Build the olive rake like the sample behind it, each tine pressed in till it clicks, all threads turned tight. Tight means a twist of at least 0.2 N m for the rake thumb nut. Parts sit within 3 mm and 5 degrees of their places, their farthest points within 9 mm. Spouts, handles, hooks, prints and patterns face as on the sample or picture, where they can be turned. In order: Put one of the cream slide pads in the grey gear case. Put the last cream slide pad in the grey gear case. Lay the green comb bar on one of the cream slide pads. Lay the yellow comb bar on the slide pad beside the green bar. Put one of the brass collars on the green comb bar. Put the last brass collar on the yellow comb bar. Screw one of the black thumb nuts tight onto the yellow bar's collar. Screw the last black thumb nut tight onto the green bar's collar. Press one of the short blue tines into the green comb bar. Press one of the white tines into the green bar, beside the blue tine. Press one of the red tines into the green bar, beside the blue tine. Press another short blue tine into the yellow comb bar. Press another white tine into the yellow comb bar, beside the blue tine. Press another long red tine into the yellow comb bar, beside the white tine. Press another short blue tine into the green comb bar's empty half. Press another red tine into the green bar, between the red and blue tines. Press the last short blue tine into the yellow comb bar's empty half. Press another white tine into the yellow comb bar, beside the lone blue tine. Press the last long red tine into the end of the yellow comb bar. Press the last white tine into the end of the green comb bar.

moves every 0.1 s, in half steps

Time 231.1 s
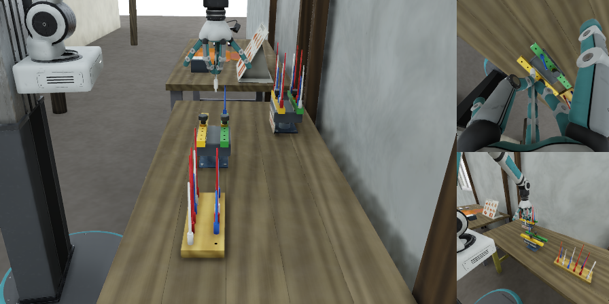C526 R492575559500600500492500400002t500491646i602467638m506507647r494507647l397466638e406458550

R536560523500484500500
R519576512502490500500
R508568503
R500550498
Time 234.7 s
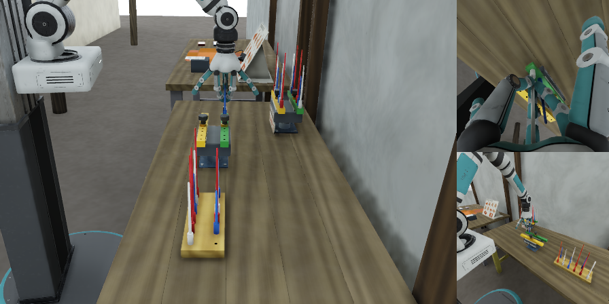C526 R498599562500600500501500400002t500491646i605466636m506507647r494508647l395466636e423468553

R498488498
R498480500i501500499
R498480500
hold
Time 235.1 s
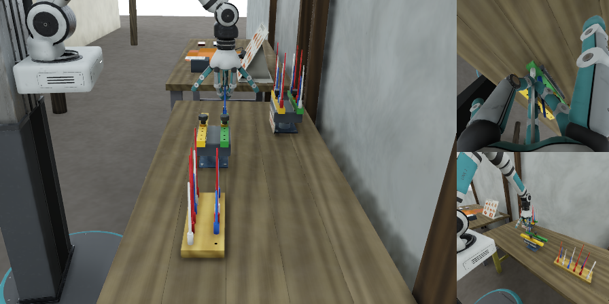C526 R498596562500600500501500400003t500491646i605466635m506507647r494508647l395466636e421467552

R498494498r502496498
Rl500500499
Rt500501500m498498499r501497499
Rm499499500r501499500l499500500
R498490498t500500499m500501500r500501500l499500500
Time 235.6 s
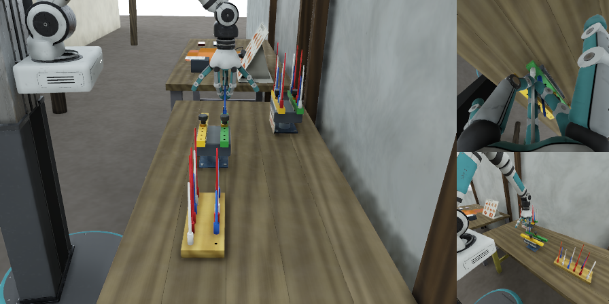C526 R498596562500600500501500400004t500491647i606466635m506508648r494508648l394466635e421466552

R498476498t500499499
R498460498m501501499r500501499
R498434498t500498500r499502499l497499498
R500412498t500496501m502503500r498503500
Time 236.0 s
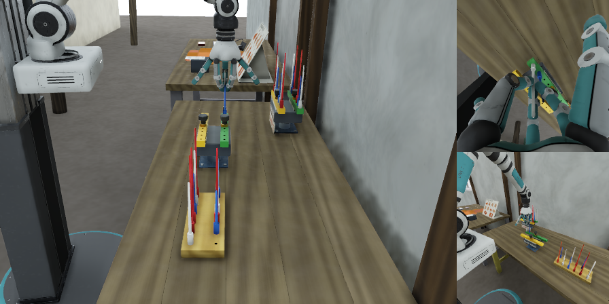C526 R498587562500600500501500400006t500490646i606466635m507509647r494509647l397467638e416463552

R498400498t500494501i502499498m504506500r496505500
R497396494i504499496m503505500l496498496
R496398482t500497500i505498496l495498496
R493410467i505498496r499501500l495498496
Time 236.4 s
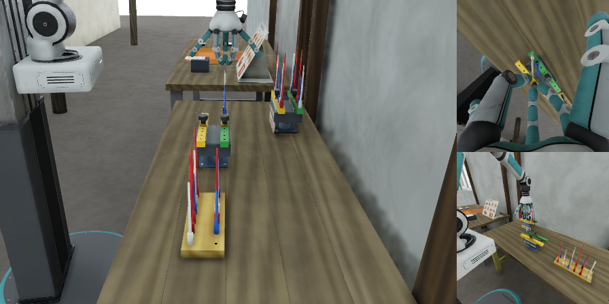C526 R498567562500600500501500400016t500484647i608465633m510513647r490513647l392465634e406458550

R489434445
R485460425i501500499l498499498
R483490411
R480512401i501500499
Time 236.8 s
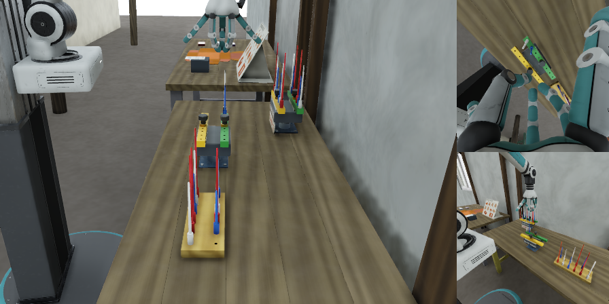C526 R495555546500600500501500400018t500483646i611464631m510514647r490514647l388464630e400455546

R480526399i502499498
R480532399
R480534401
R480536401i501500499
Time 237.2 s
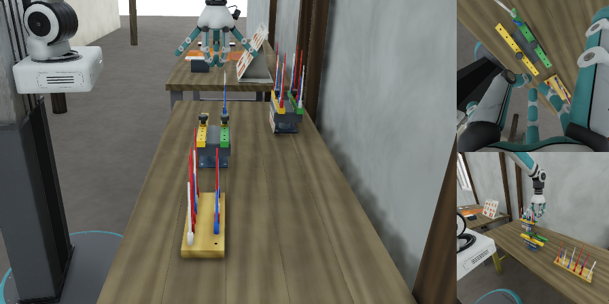C526 R491562524500600501501501400018t500483646i613463629m510514647r490514647l388463630e400456540

R480534403
R480534403
R478534404
R480534401i502499498
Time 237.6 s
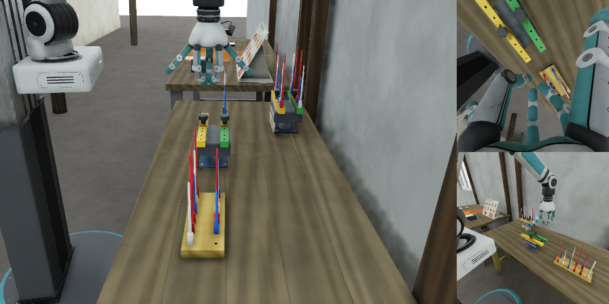C526 R487569506500600501501501400018t500483646i611464631m510514647r490514647l388463630e404458533

R480534401
R480536403
R481538405
R481538409
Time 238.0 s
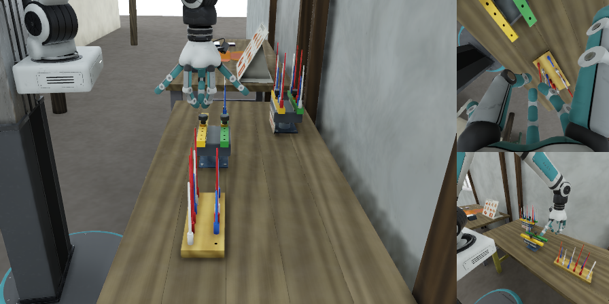C526 R483579481500600501501501400018t500483646i613463629m511514647r490514647l388463630e408462524

R485538429
R489542453
R494558477
R495578492
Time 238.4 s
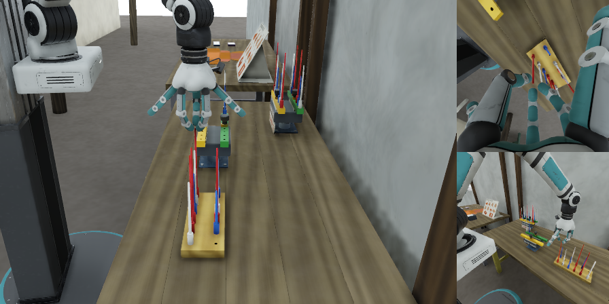C526 R481589470500600501501501400018t500483646i613463629m511514647r490514647l388463630e413467516

R498590500
R498590502
R498572502
R498548502
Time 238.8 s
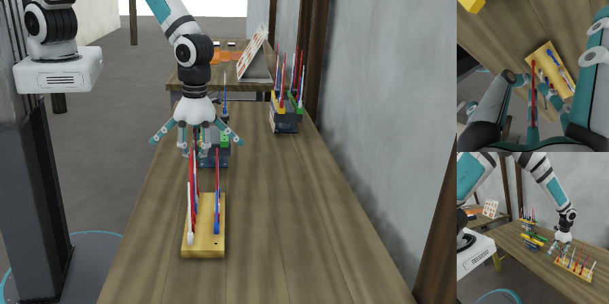C526 R481608469499600500501500400018t500483646i613463629m511514647r490514647l388463630e421475511

R498522502
hold
hold
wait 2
R496498502
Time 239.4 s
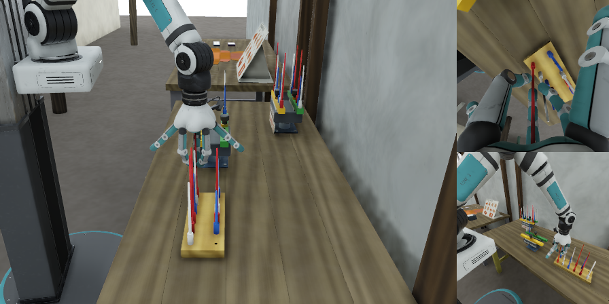C526 R481612470500600500501500400018t500483646i613463629m511514647r490514647l388463630e422476510

R496498504
hold
hold
hold
R498504498t500503500m497496500r502497500
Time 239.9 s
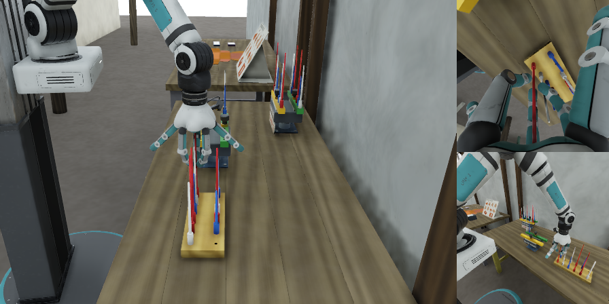C526 R481612470500600500501500400018t500483646i613463629m511514647r490514647l388463630e422476510

R498510498t500505500m496495500r503496500
Rm496495499r503496499
Rt500505500m496495499r504495499
Rt500505500m496495499r503496500
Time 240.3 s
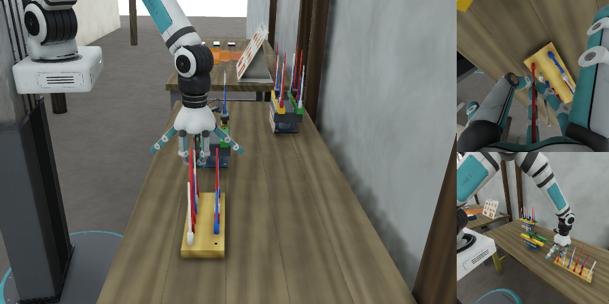C526 R481613470500600500501500400008t500488646i613463629m507510647r492510647l388463630e423477510

Rt500505500m496495500r503496500
Rt500505500m499500499r504495501
Rt500502498i499500501m498497497r502498498
Rt500503497i497501503m497496496r503497496l502501501
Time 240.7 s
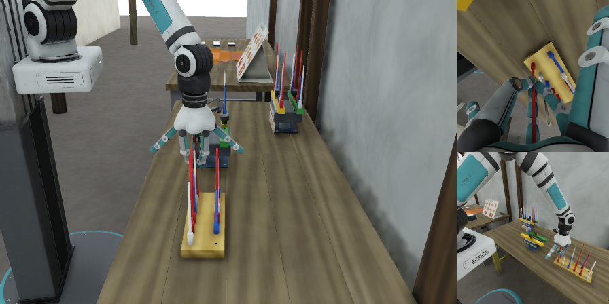C526 R481613470500600500501500400002t500492648i613463629m506508647r494507649l388463630e422477510

R498496500i496502504l503501503
R498490500i495502504m497496498l503501503
R498474500i496501503r502497498l502501501
R498456504500498500500
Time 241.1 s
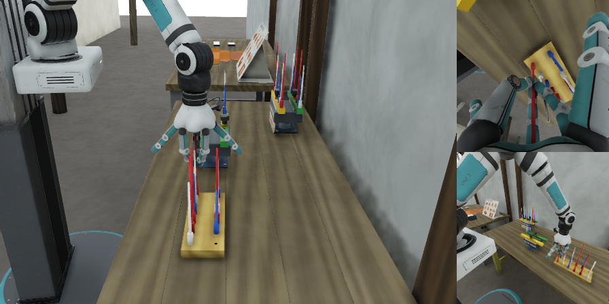C526 R481611470500600500501500400002t500492646i607465634m506508647r494508647l393465634e422476511

R502434518500488500500i495502504m497497498l501500501
R506420536500480500500i495502504r503498498l504501503
R510418557500476500500
R515426575500474500500l502501501
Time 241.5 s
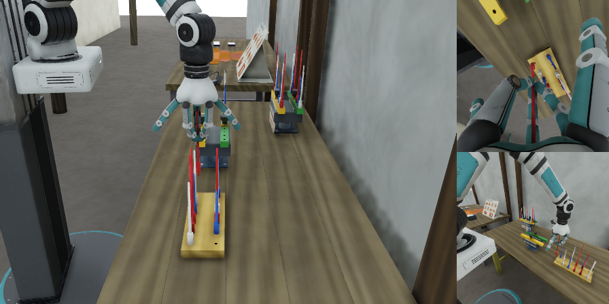C526 R482595477500600500514500401002t500491646i603467637m506508647r494508647l396466637e415467518

R516434585500474500500l502501501
R519438587502474500500
R517444589502474500500
R519446591500474500500
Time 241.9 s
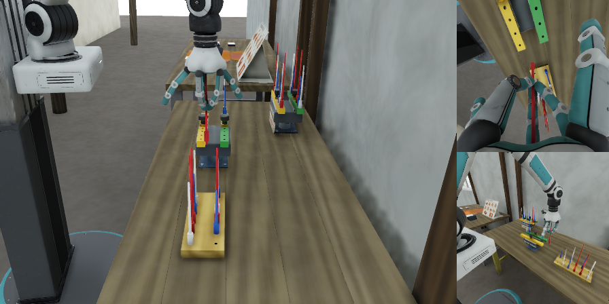C526 R487581496500600500533500406002t500491646i602467638m506508647r494508647l398467638e409461529

R519448593500472500500
R519452593502472502500
R519456595502474502500
R519460595502474500500
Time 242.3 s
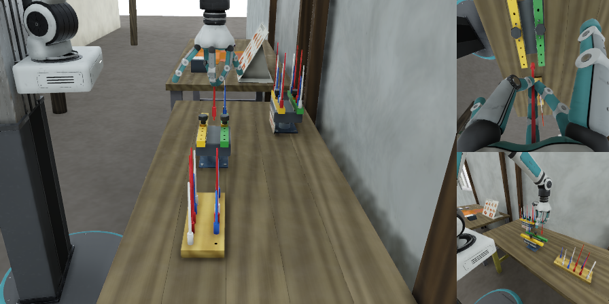C526 R491571517499600499552500415002t500491646i602467638m506507647r494508647l398467638e405458537

R520466597502474498500
R520476599502474500500
R519496593500476500500
R516520579500478500500
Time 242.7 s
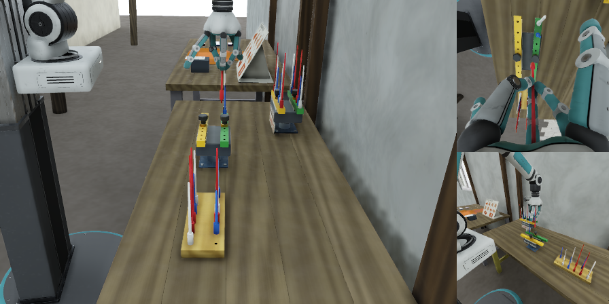C526 R495566536500600499566500425002t500491646i602467638m506507647r494508647l398467638e405457544

R511548555502478500500
R507568531502480500500
R501564512502488500500
R498548502
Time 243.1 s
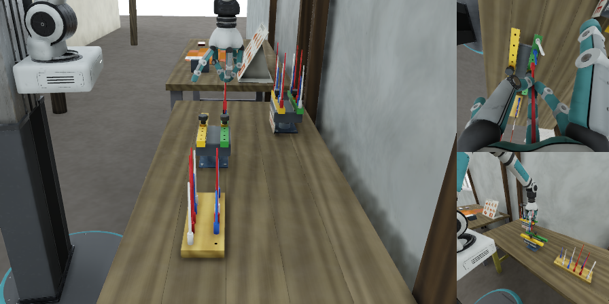C526 R498579547500600500577500436002t500491646i602467638m506508647r494508647l398467638e413461546

R496524498
hold
hold
hold
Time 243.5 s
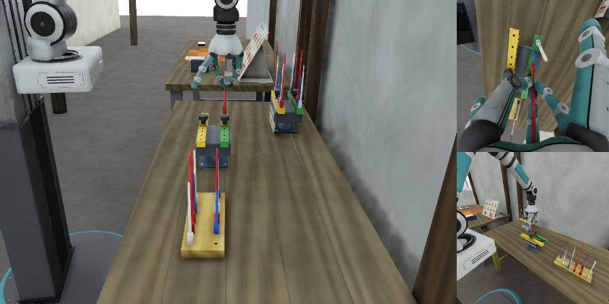C526 R498583547500600500577500436002t500491646i602467638m506508647r494508647l398467638e414462546

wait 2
R500498496
hold
Rm498497498r502497499
R498500498
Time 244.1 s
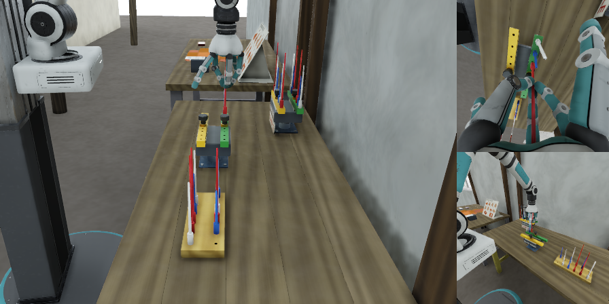C526 R498582547500600500577500436002t500491646i602467638m506507647r494508647l398467638e414462546

hold
hold
R498500498
R498504498
R498510498
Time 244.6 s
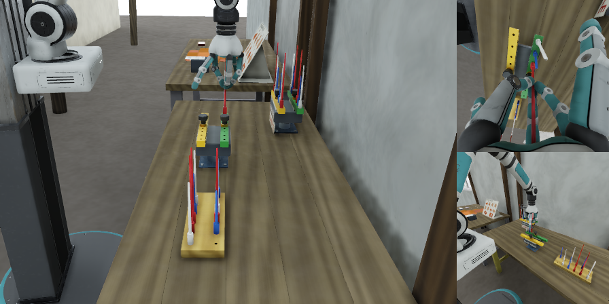C526 R498583547500600500577500436002t500491646i602467638m506507647r494507647l398467638e415462546

R500512498
R500512498
R498512498
hold
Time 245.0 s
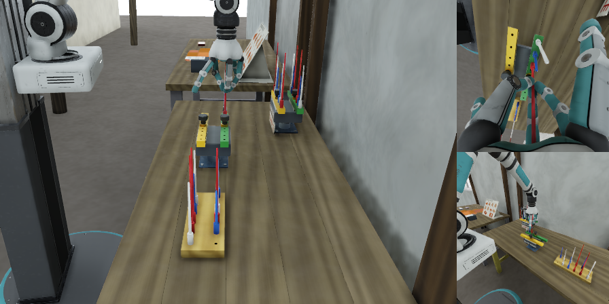C526 R498586547500600500577500436002t500491646i602467638m506507647r494507647l398467638e416463546

hold
hold
hold
R498510500
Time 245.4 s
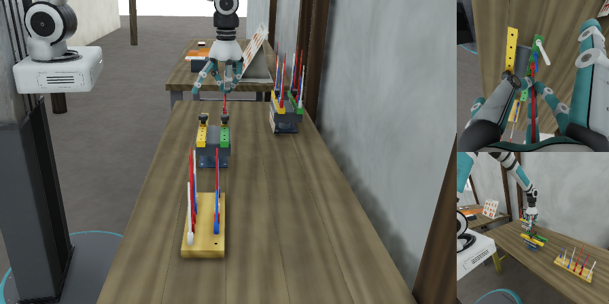C526 R498587547500600500577500436002t500491646i602467638m506507647r494507647l398467638e416463546

R496520500
R496522500m498498499l499500500
R496524498t500503499i501500499r502498498
R496524498t500502499m498498499l499499499
